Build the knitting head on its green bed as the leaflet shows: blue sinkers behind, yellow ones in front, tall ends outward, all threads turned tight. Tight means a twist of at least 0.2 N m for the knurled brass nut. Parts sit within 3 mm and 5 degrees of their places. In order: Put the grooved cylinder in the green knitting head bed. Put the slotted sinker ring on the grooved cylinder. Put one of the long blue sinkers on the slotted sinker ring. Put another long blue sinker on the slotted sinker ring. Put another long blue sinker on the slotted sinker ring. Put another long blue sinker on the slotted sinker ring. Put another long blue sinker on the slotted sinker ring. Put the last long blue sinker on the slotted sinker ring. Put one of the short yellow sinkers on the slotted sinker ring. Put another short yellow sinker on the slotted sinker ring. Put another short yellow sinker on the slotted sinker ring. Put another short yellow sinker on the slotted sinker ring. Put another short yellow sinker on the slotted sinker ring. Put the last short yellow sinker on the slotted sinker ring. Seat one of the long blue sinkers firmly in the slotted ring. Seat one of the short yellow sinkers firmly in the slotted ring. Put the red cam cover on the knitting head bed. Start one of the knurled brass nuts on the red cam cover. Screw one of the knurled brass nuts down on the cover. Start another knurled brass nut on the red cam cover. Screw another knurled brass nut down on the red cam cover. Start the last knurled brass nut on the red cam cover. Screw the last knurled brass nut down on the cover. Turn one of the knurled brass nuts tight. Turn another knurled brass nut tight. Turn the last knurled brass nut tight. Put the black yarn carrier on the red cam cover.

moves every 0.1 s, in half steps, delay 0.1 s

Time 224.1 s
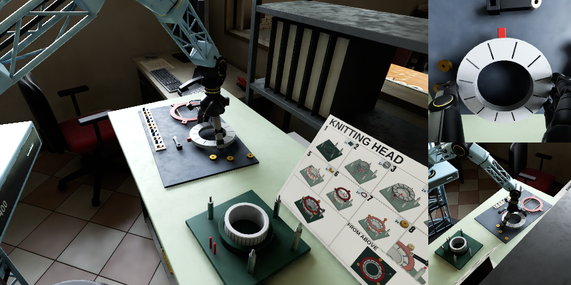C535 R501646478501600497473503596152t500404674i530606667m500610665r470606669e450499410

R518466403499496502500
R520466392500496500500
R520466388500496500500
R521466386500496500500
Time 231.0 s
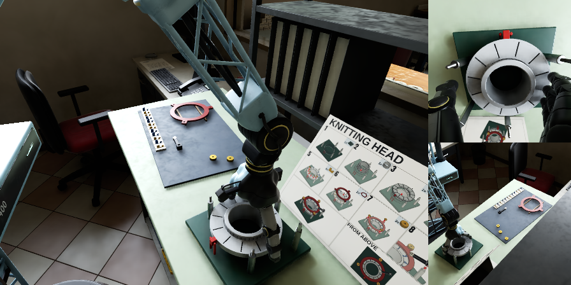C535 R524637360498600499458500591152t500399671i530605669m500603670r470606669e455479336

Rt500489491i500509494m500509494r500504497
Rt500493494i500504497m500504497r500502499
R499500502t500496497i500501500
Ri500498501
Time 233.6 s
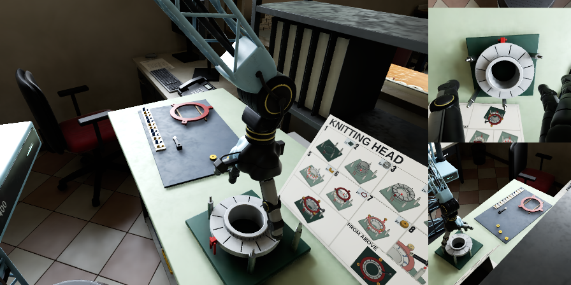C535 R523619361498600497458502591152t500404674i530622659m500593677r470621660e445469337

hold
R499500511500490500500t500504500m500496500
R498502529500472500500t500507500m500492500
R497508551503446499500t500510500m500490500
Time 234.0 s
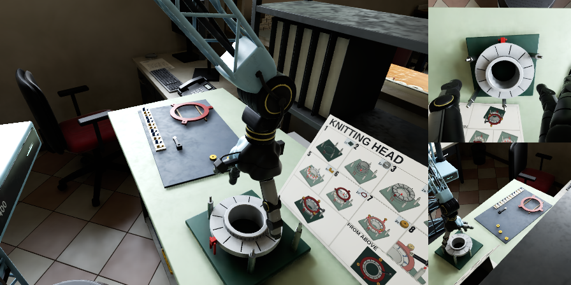C535 R523619362499600497456502590152t500408676i530625657m500590678r470624657e445469337

R498512572503424499500t500511500m500490500
R495514584503410499500t500510500m500490500
R496514591503406499500t500508500m500489500
R497516585502412501500t500507500m500489500
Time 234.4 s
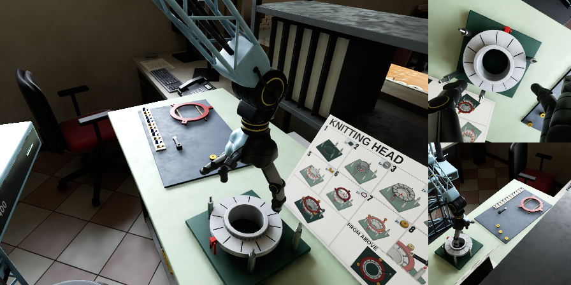C535 R523621375500600498419501558133t500420676i530625657m500577678r470624657e449472337

R497524573504424502500t500506500m500489500
R498532554504446502500t500506499m500489500
R498536529503472499500t500507499m500488500
R500528509501490498500t500508499m500488500
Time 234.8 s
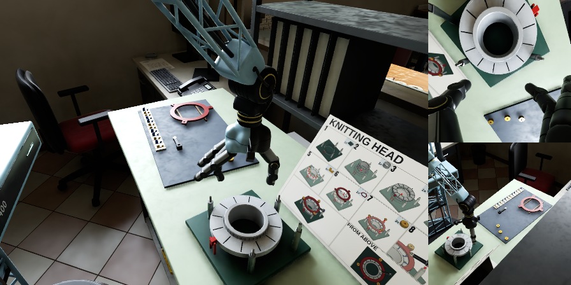C535 R522626390500600499400500508113t500428676i530625657m500564678r470624657e455479337

R499514502t500509500m500488500
Rt500509500m500488500
Rt500509500m500488500
Rt500509500m500488500
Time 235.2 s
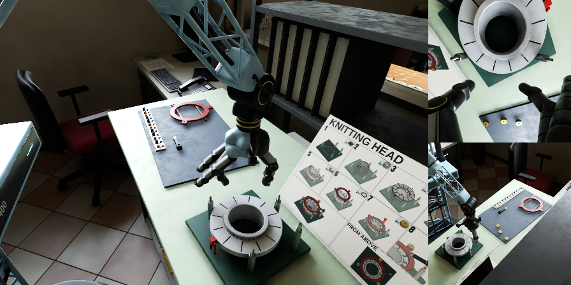C535 R522630391500600500400500503090t500437676i530625657m500550678r470624657e457481338

Rt500510500m500488500
Rt500510500m500488500
Rt500510500m500488500
Rt500510500m500488500
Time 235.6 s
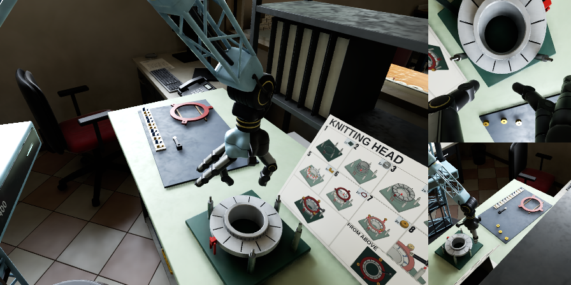C535 R522630391500600500400500503066t500447676i530625657m500536678r470624657e457481338

Rt500511500m500488500
Rt500512500m500488500
Rt500512500m500489500
Rt500512500m500495500
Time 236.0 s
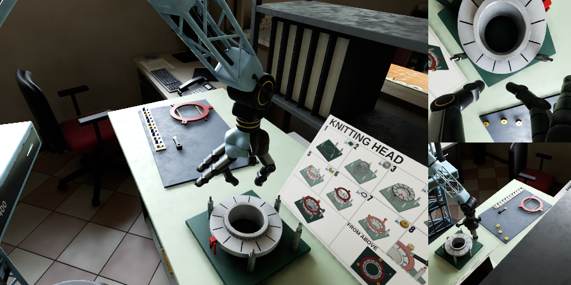C535 R522630391500600500400500503040t500458676i530625657m500522678r470624657e457481338

Rt500512500m500496500
Rt500512500
Rt500512500
hold
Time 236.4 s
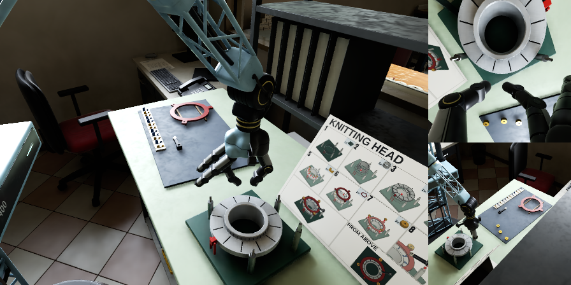C535 R522630391500600500400500503020t500472676i530625657m500515678r470624657e457481338

Rt500505498i500498502m500490496r500498502
Rt500501500i500500499m500500499r500501500
Rt500503500m500502500
Rt500503499i500499500m500498499r500499500
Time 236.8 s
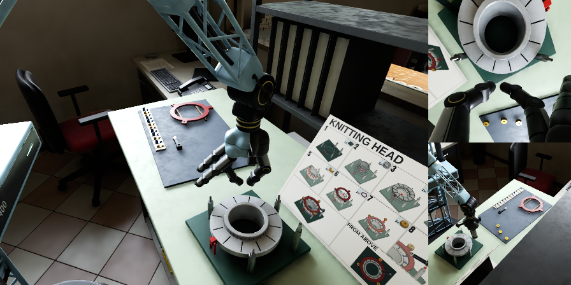C535 R522630391500600500400500503008t500479675i530623658m500511676r470625657e457481338

Rt500511496i500499501m500484493r500496504
R500504500t500500501i500504496m500502501r500501499
R500518500t500499501m500503502
R500536500t500499502i500505496m500509504
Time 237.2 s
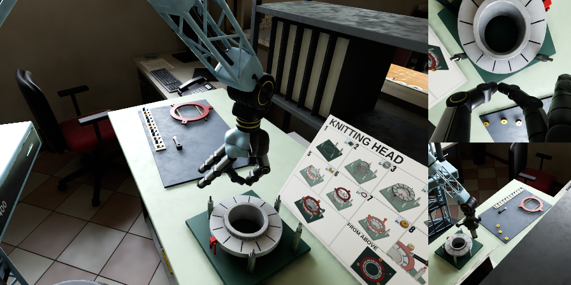C535 R522630391500600500400500503000t500485674i530619662m500505674r470621660e457481338

R500548500i500503497m500505502
R501546498i500505496
R500534496
R501520494
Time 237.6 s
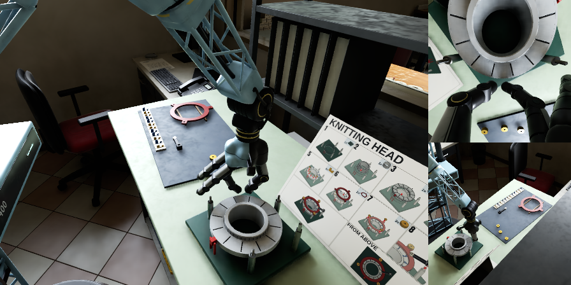C535 R522638391500600500400500503007t500483676i530622659m500514678r470625657e461486339

R503508490
R503502490
hold
hold
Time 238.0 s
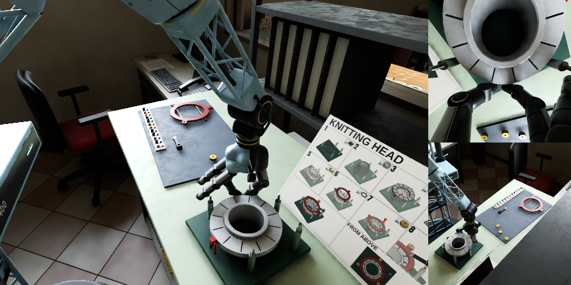C535 R523641390500600500400500503008t500484676i530625657m500514678r470625657e463487338

hold
R502500496
R503500495
R503500495t500499500
R502500496
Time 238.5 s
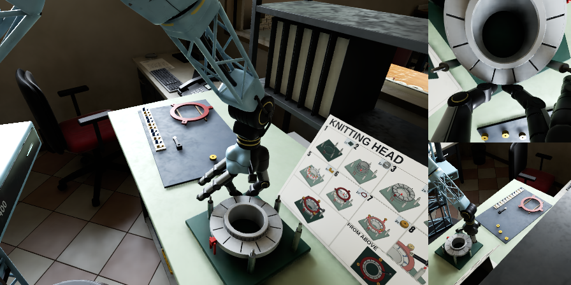C535 R523641389500600500400500503007t500484676i530625657m500514678r470625657e463487338

hold
hold
R501478503
R500456504
R500446504
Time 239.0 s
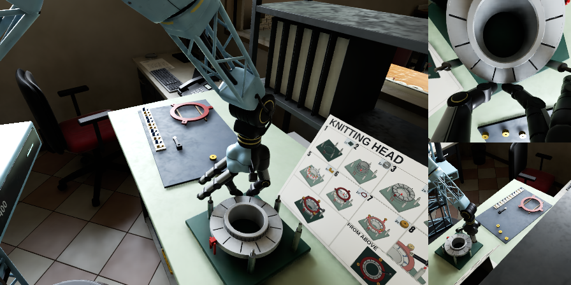C535 R524638389500600500400500503008t500483676i530625657m500514678r470625657e462487338

R498456504
R501476503
hold
R500500500
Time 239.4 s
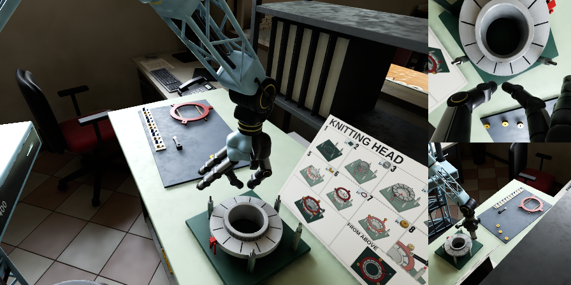C535 R523631390501600500400501503008t500483676i530625657m500514678r470625657e458482337

hold
R496500503500502500500
R481502519499508502500
R460504540499516502500
R437506566499526502500
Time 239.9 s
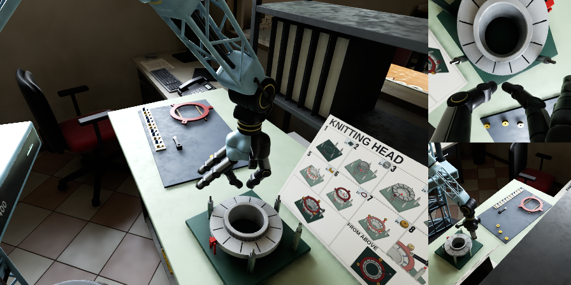C535 R522631391500600500400500506008t500483676i530625657m500514678r470625657e458482338

R421506582498532504500
R412508591497536505500
R408510594497538505500
R407510595498540504500
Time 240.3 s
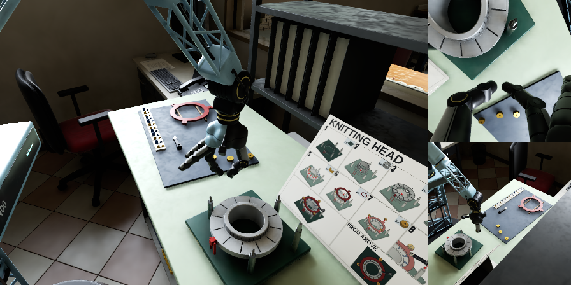C535 R507633407498600499404498527008t500483676i530625657m500514678r470625657e455478351

R406508594498538504500
R407510595500538504500
R408510594499538506500
R408510594499538506500
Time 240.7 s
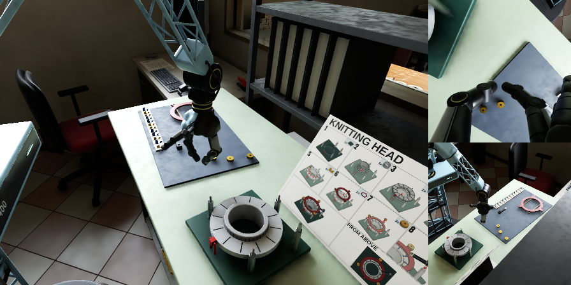C535 R488635426495600498415496552008t500483676i530625657m500514678r470625657e449475368

R407508593500538504500
R406510595500538504500
R408508594502538505500
R410510595502538505500
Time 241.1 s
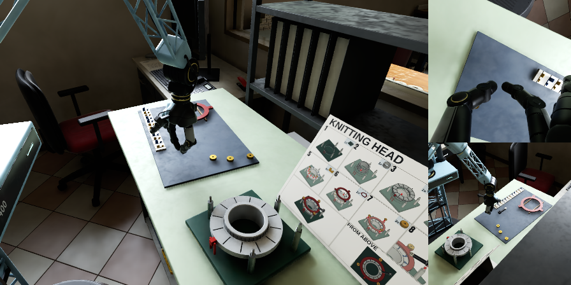C535 R469637445491600499433495574008t500483676i530625657m500514678r470625657e443475384

R410508590502538505500
R417508582502534505500
R431508569503528504500
R454516548503520504500
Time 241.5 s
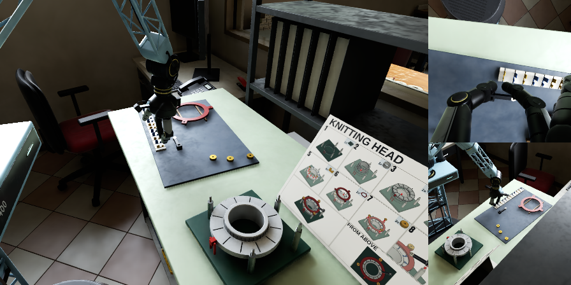C535 R451639464488599503455492589008t500483676i530625657m500514678r470625657e436476398

R472520526502512501500
R490516510
hold
hold
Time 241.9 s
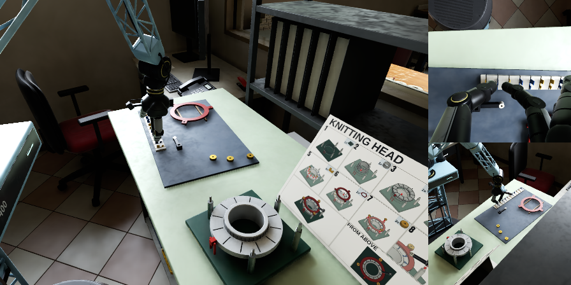C535 R444642471488599504465492593008t500483676i530625657m500514678r470625657e434478404

hold
hold
hold
R499510497
R499520497
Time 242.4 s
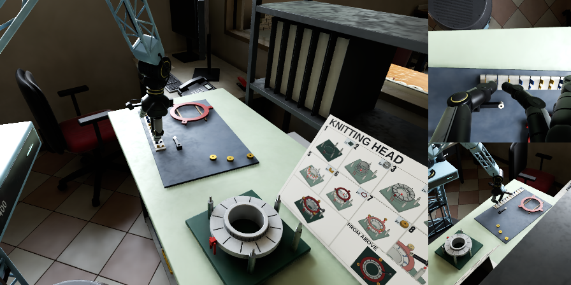C535 R444642471488599505464491593008t500483676i530625657m500514678r470625657e434478404

R499524497
R499520497
R499512497
hold
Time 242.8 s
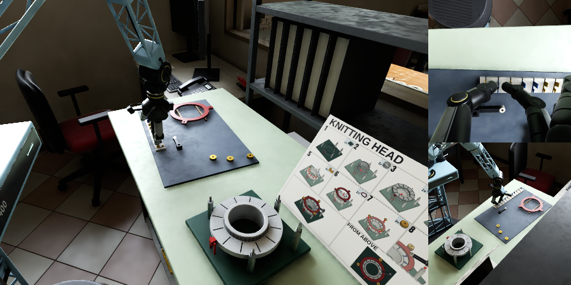C535 R444646471488599505464491593008t500483676i530625657m500514678r470625657e435481406

hold
hold
hold
R500500500t500502500m500498500
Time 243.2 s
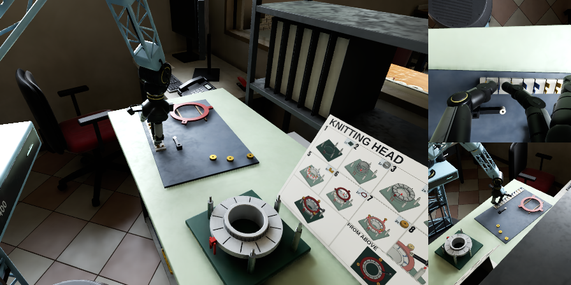C535 R444647470488599505464491593008t500483676i530625657m500514678r470625657e436481406

Rt500505500m500495500
hold
Rt500505500m500494500
R500496500t500505500
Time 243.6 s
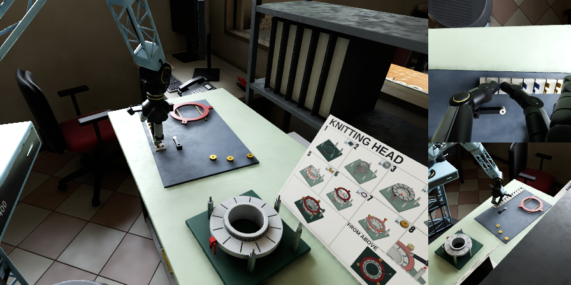C535 R444647471488599505464491593001t500487676i530625657m500510678r470625657e436481406

R500478500t500502499m500496498r500499501
R501458498t500506497i500496503m500489495r500496504
R503440495500502500500t500509495i500493506m500483491r500493506
R511436483499508502500t500510495i500493506r500492507
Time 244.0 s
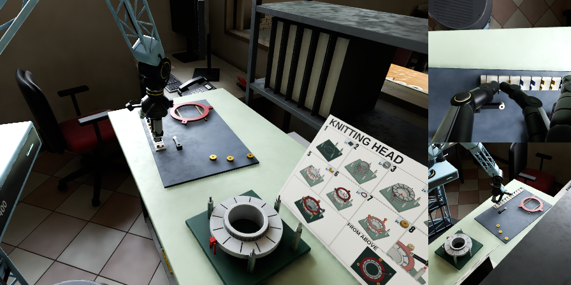C535 R444641470488599505464491593000t500488676i530622659m500509678r470623658e434478404

R536446454499524502500t500511496i500492506m500483492r500490508
R565460422502542501500i500492506r500492506
R585476398502554501500t500510496i500492506
R589488391502558501500i500492505r500496503
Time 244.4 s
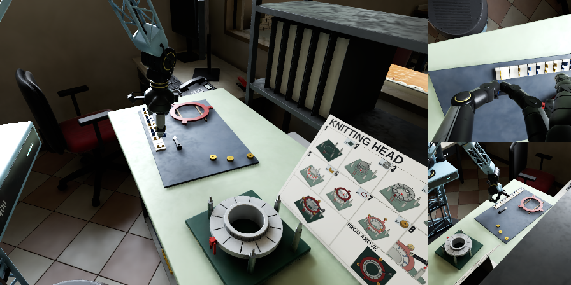C535 R453631459489599508484490598000t500489675i530613666m500508678r470612668e432470394

R589494391499560502500i500492505r500497502e505480444
R588494393500560500500i500493505
R588494393500558500500i500492504
R589496391500558500500i500495503
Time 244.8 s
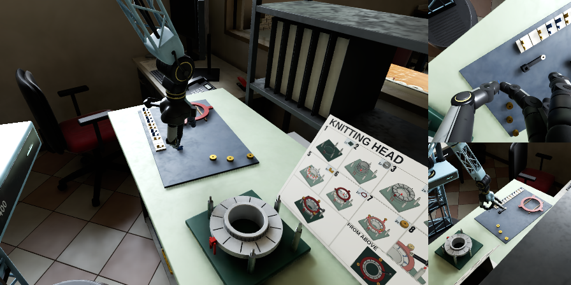C535 R471630437493599512527490596000t500489675i530605672m500508678r470608670e433466381

R589494391500558500500i500500499r500499500
R588494393501558498500i500498501
R588494393499558497500t500510495r500498501
R589494391498560499500i500496502r500495503
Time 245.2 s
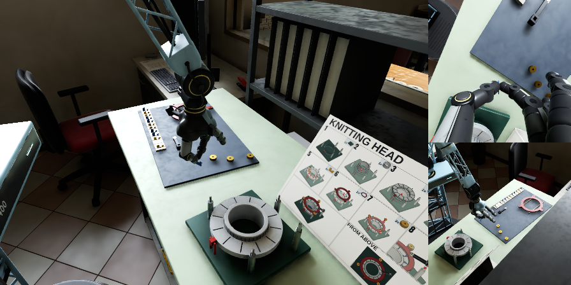C535 R490628415499599515563489577000t500489675i530601674m500508678r470606671e436464370

R587494395500560500500
R587494394501558498500
R579496404499552497500i500498500
R567498418498544499500
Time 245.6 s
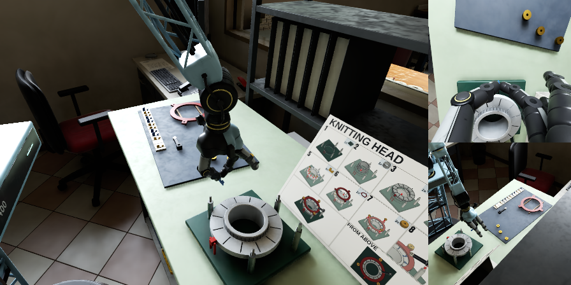C535 R508627393505599515589489544000t500489675i530597675m500508678r470602674e439465363

R545510447498530499500i500497501r500499500
R523522469498516499500
R507520490499506497500
Rr500497501
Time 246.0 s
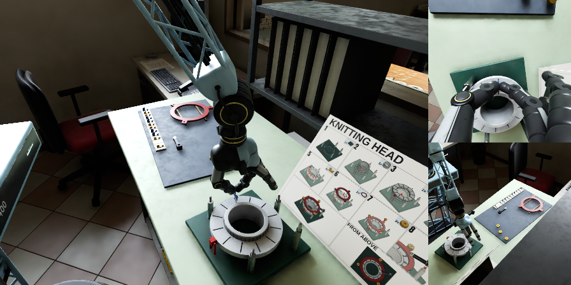C535 R516630383507599513596489527000t500489675i530595676m500508678r470601674e443468360

R500500500
Rr500496502
Rr500496502
R500504500
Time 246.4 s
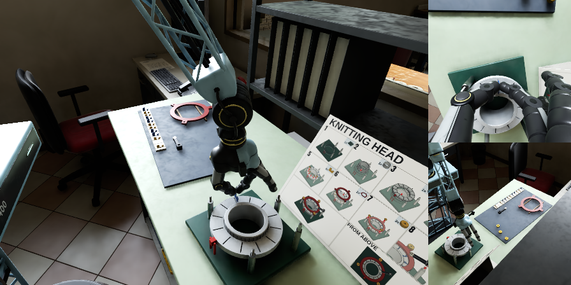C535 R516630383508599513596488527000t500489675i530594676m500508678r470597675e443468360

R500508500
R501510503
R501508503
R500506500
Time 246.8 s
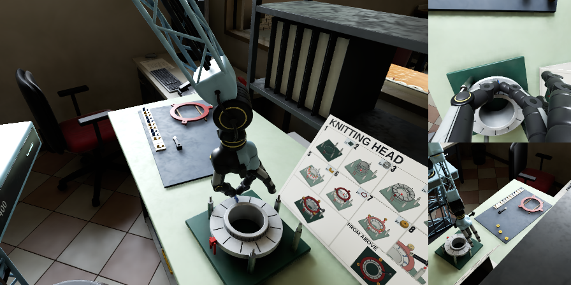C535 R516632383508599513596488527000t500489675i530594676m500508678r470595676e444469361

R500506500
R500508500
R500510500
R501512498
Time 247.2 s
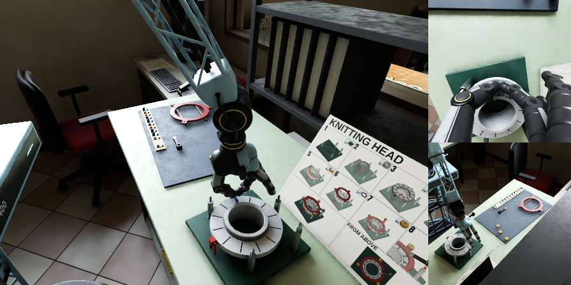C535 R516633383508599513596488527000t500489675i530594676m500508678r470595677e445470361

R501510498
hold
hold
Rt500509496m500484493
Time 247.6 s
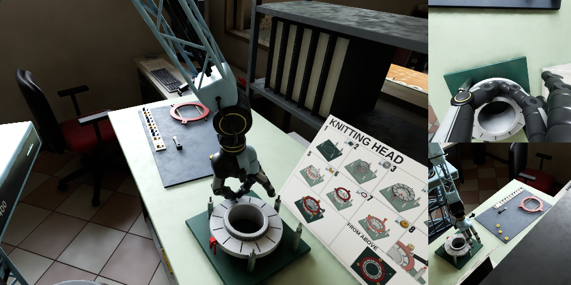C535 R516635383508599513596488527000t500489675i530594676m500508678r470595677e446471361

Rt500504498m500493497
Rt500499500m500500501
Rm500501500
hold
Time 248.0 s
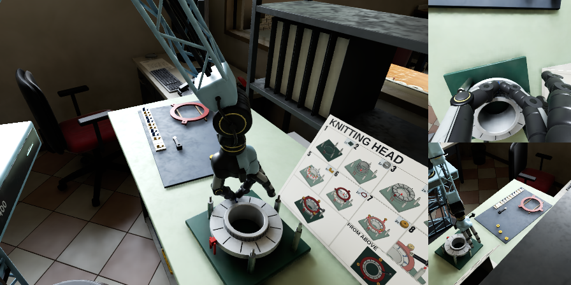C535 R516635383508599513596488527000t500488675i530594676m500509679r470595677e446471361

Rt500499500m500501499
Rt500498500m500501499
Rt500496500m500503499
Rt500496500
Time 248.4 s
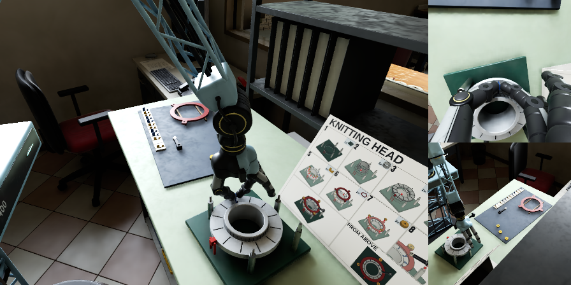C535 R516635383508599513596488527001t500487675i530594676m500511678r470595677e446471361

Rt500496500m500502500
hold
R500486500t500497500
R497466501
R490454510500496500500t500500501i500511494m500501500r500511494
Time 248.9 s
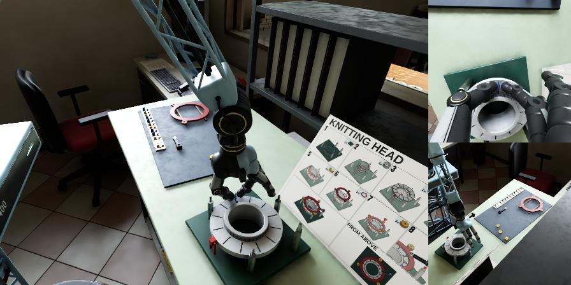C535 R516634383508599513596488527007t500483675i530594676m500513678r470595677e446470361

R480460524500490500500i500517491r500517491
R462480554499476502500i500517491r500519489
R439500583499460502500t500501500i500516490r500516489
R422512601499452502500i500514489r500512491
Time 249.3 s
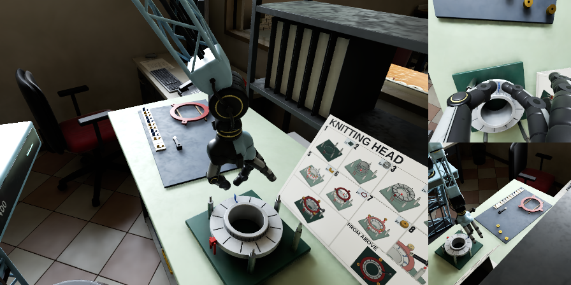C535 R512627388507599513593488534008t500483676i530609669m500514678r470610669e440466362

R418512606500450500500i500511491r500510492
R418512606499450502500i500508494r500507494
R417512607499448502500
R417516607501448503500e492506548
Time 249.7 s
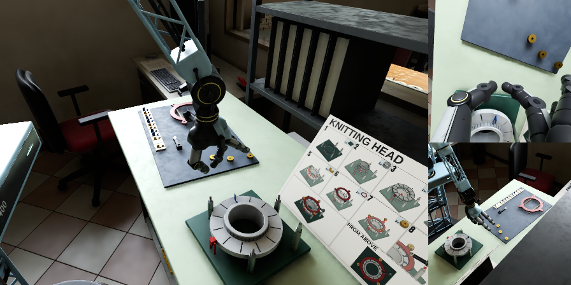C535 R496629410502599514576489564008t500483676i530623658m500514678r470623659e437465369

R420514607502450501500e493508551
R420514607500450500500e493512551
R420514607499450502500e495514552
R417514607499450502500
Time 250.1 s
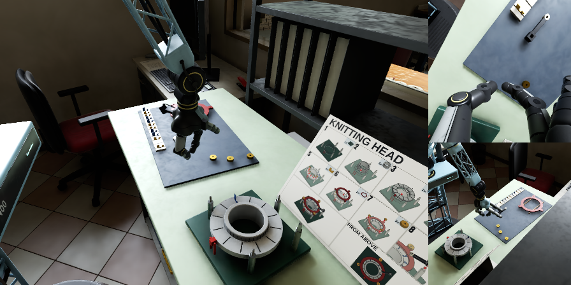C535 R479632432497599513548490587008t500483676i530624657m500514678r470624657e435466379

R419512608500450500500
R417512607500450500500
R420514607502450501500
R420514607501450503500
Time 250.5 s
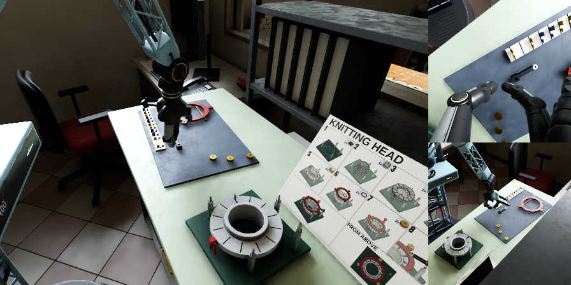C535 R462635454492599510514491599008t500483676i530624657m500514678r470625657e433470392

R420514607500450500500
R423512600500452500500
R430510587500458500500
R453514561500470500500
